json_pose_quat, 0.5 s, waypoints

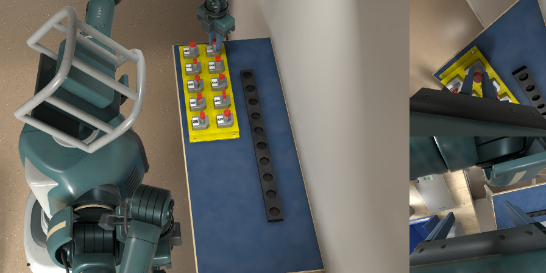R 180 -281 304, 0 0 -100, 0 100 0, 110. L 387 532 40, 0 -1 -100, 63 -78 0, 18. Base. Camera 218 -812 1429, 6 58 -81, 99 -11 -1
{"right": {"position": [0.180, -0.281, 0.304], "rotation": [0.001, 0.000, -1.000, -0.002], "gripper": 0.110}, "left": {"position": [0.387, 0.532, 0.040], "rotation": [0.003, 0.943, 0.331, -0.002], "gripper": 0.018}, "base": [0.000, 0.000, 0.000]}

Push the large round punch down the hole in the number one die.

{"left": {"position": [0.387, 0.532, 0.034], "gripper": 0.030}}
